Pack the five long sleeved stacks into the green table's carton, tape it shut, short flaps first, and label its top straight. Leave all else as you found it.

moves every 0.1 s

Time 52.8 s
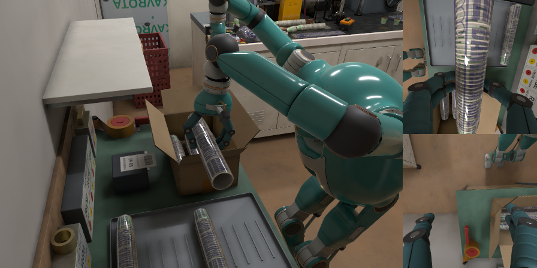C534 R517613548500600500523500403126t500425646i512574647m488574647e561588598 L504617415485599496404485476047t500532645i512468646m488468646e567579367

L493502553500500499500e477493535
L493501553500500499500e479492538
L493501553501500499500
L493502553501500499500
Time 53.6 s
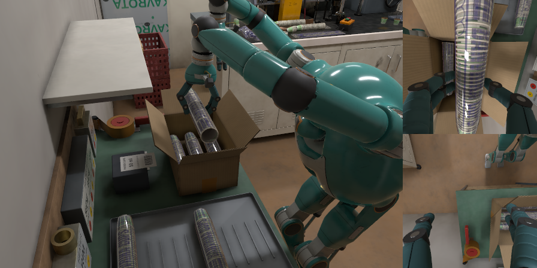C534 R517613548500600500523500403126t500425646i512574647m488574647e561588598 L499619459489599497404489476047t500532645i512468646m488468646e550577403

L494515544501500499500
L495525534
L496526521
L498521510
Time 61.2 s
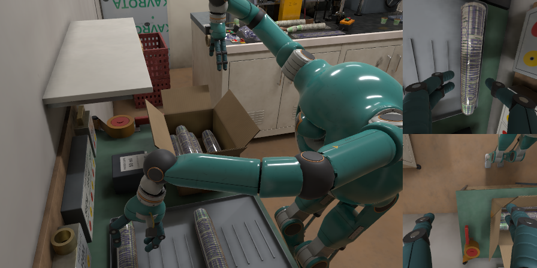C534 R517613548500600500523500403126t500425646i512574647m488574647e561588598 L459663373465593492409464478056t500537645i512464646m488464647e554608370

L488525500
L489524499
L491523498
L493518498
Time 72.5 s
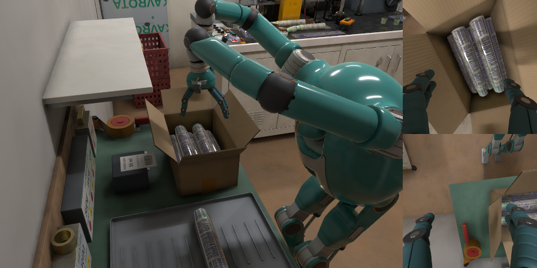C534 R506622541500600500516500401126t500425646i512574647m488574647e553587593 L504628473508600499403508523126t500573646i512427647m488428647e546584416

L506481486499518502500t500503499
L509485484500518502500t500501500m500499500
L511489480500518502500e507489474
L514494477500518502500e509487470
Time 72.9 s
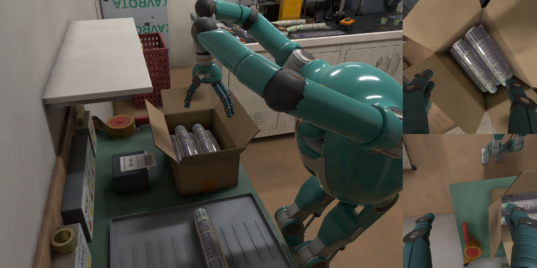C534 R506622541500600500516499401126t500425646i512574647m488574647e553587593 L508622466504600496413505548126t500575646i512426646m488426646e548580408

L517497475500518501500e510490467
L518500473500518501500
L518502472500518501500
L519502472500518502500
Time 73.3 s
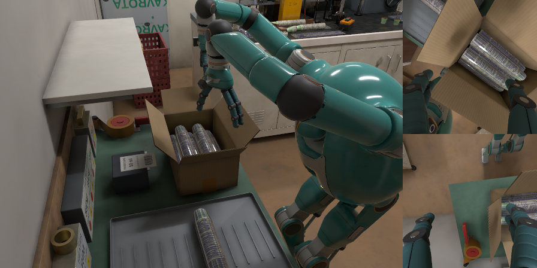C534 R506622541500600499516499401126t500425646i512574647m488574647e553587593 L515621454500600496429503570126t500575646i512426646m488426647e552578393

L519501473500518502500
L519501472500518501500
L519502472500518501500
L519502472500518501500
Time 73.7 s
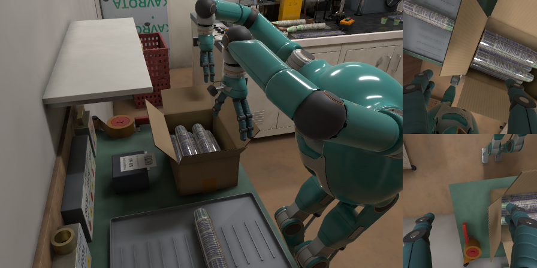C534 R506622541500600499516499401126t500425646i512574647m488574647e553587593 L522622444496600496448501585126t500575646i512426646m488426647e558579378

L519502472500518502500
L519502472500518502500
L518501474500517501500
L514501479499514500500e517502480
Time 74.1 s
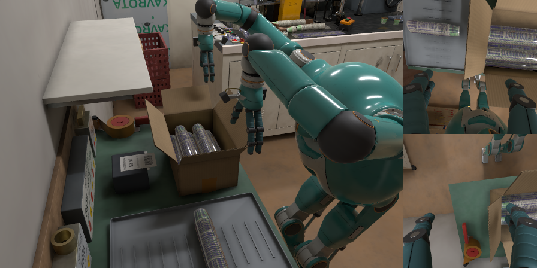C534 R506622541500600499516499401126t500425646i512574647m488574647e553587593 L531622430492600499475499597126t500575646i512426646m488426647e566582365

L510501485499510500500
L506500493500505500500
L502500498
L500500500500500500500
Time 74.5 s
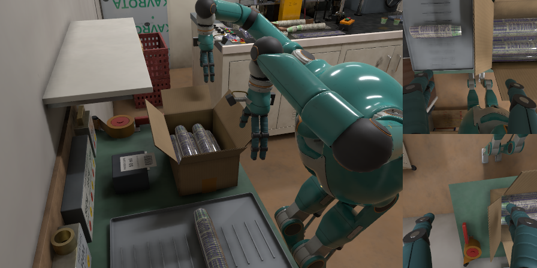C534 R506622541500600500516499401126t500425646i512574647m488574647e553587593 L534623426491600499485500599126t500575646i512426646m488426647e570583361

hold
B500499500
B502495502
B505488506
B509481510
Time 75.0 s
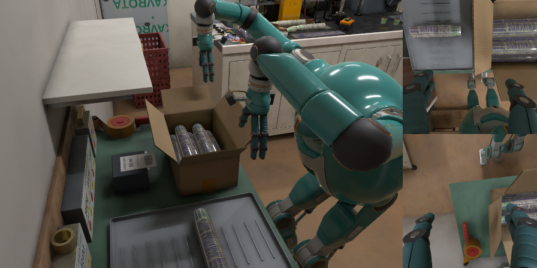C534 R504622541500600500517500401126t500425646i512574647m488574647e551587595 L533622427491600499484500599126t500575646i512426646m488426647e569583363

B512474513
B514470514
B514469515
B513470514
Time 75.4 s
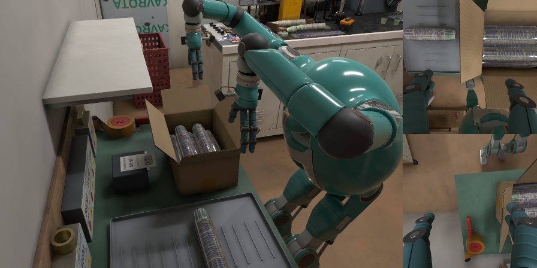C534 R493622547500600500521500402126t500425646i512574647m488574647e538587602 L527623435491600498480500598126t500575646i512426646m488426647e566583371

L500500499 B512474513
B509480510
B506487507
hold
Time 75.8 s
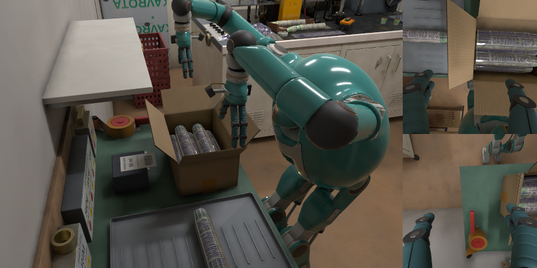C534 R484622551500600499524499403126t500425646i512574647m488574647e528587607 L521623439492600498477500597126t500575646i512426646m488426647e563583377

hold
R501499498 L501501499 B500500500
R495502496 L500507500
R489507495 L499515502
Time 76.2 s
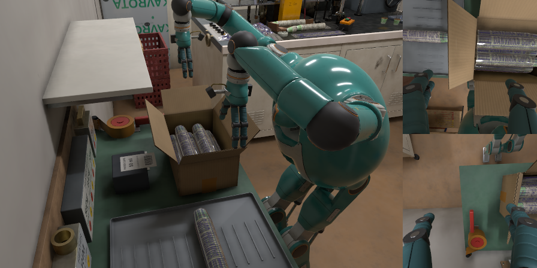C534 R483622550500600500524500403126t500425646i512574647m488574647e527587606 L522624439491600498477500597126t500575646i512426646m488426647e563583377

R492516495501500500500 L499521501
R498523497 L500522500
R501523500 L500519500
R501518499 L500514502
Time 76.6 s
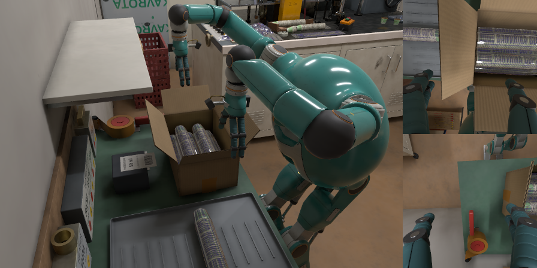C534 R481629549500600501524501403126t500425646i512574647m488574647e525588606 L521632439491600498476500597126t500575646i512426646m488426647e562587376

R502512491 L499510504
R505506482 L498505508
R506496475 L496496515
R506488473 L494488524
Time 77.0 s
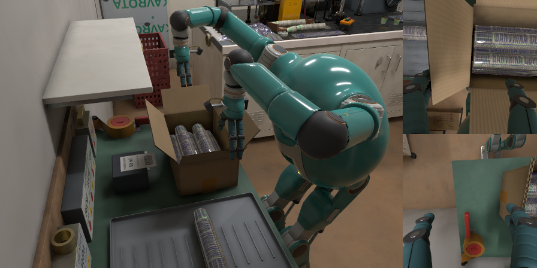C534 R483634544500600501524501403126t500425646i512574647m488574647e522588603 L521635442492600498476500597126t500575646i512426646m488426647e559588378

R507487471 L492487531
R508491470e487490482 L491491535e479489529
R507495470 L491496537i500501501m500503501
R507499471m500502499 L491499537i500502501
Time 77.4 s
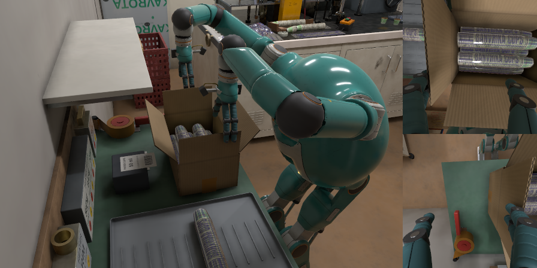C534 R486629530500600501524501403126t500425646i512572647m488572647e516584596 L517630457492600498476500597126t500575646i512424646m488424646e550583390

R507505472i500502499 L491504532i500503501m500504502
R506510474i500503499 L493506526
R506516476m500504499 L495507519i500503501m500504502
R506521478 L497506513
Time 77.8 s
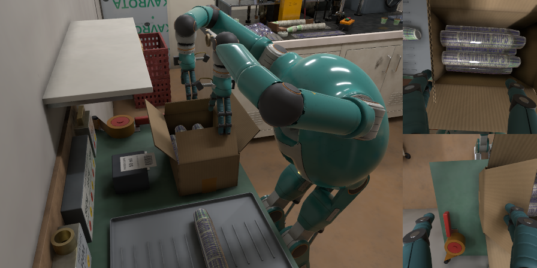C534 R488632520500600501524501403126t500425646i512572647m488572647e511583588 L514632468492600498476500597126t500575646i512424646m488423646e543584400

R505525482i500504498m500505498 L497505509m500506502
R503525487e493503491 L498505508i500504502
R502521493m500506497 L497509511i500505502m500507502
R501516497i500499501 L496514514m500507503
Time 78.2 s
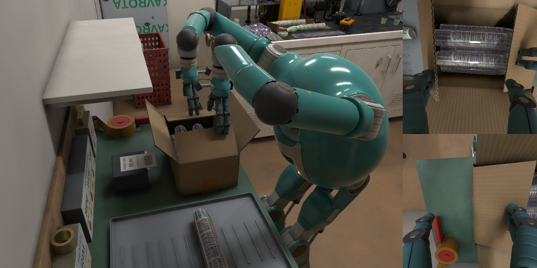C534 R490641513500600500524500403126t500425646i512575646m488573647e508585584 L513634472492600498476500597126t500575646i512424646m488424646e541585403

R500510500 L496520515m500508503
R500504501500500500500i500498501 L496523514
L497525510i500504502m500508503
Ri500497501m500501500 L498525506m500508503
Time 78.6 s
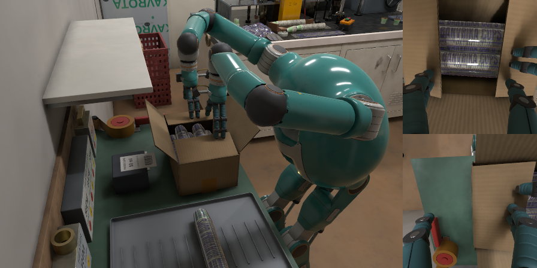C534 R490644512500600500524499403126t500425645i512576646m488577645e507586585 L512644478492600497476501597126t500575646i512427647m488425646e538589407

Rm500500501 L499525502i500503501m500508503e497510499
Rm500497501 L500524499
Ri500499500 L500518498i500500499
Ri500501500m500497501 L500512498i500497499m500507502
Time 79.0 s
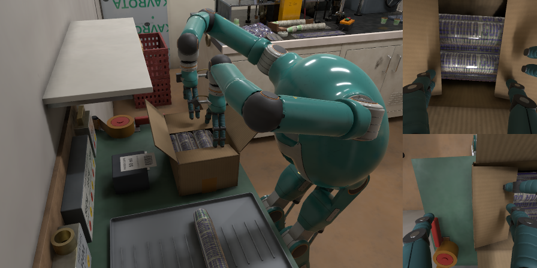C534 R490645512500600500524500403126t500425645i512573647m488575646e507586585 L512652479491600498476500597126t500577645i512430648m488427647e537593407

Ri500501500 L500507498
Lm500504501
Lt500497501
Lt500496501m500501501
R499499500500500501500t500504500i500495500m500496500
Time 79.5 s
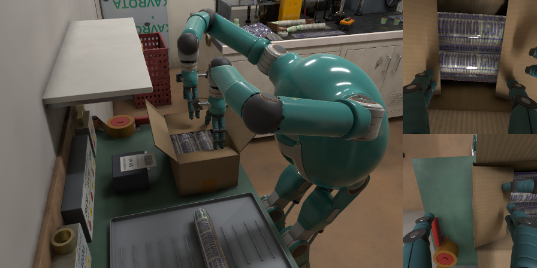C534 R490644512500600500524500403126t500425646i512574647m488574647e507586585 L512653479491600499476499597126t500577645i512426647m488430648e536593407

R495490500499500505500t500512500i500488500m500488500 L500504498t500495501m500500501
R489480500498500510500t500512500m500488500 L500505498t500496502m500499500
R481474493496500514500t500510499i500490499m500489499 L500506498t500496502m500499499
R474473485496500517500t500507500i500490500m500489500 L500506498m500498499
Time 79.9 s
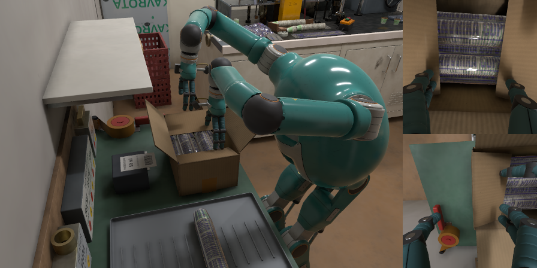C534 R486637511487599497523500403106t500438646i512562647m488561647e509584586 L512654479491600499476499597126t500575645i512426647m488429648e536594407

R469476479496500518500t500506500i500490500m500496500e498490489 Lm500498499
R466478476495500518500t500505500i500495500m500495500e497490486 L500506498m500498499
R465480474495499518500t500503500i500501500m500499500 Lm500497499
R465482474496499518500t500502501i500495500m500492500
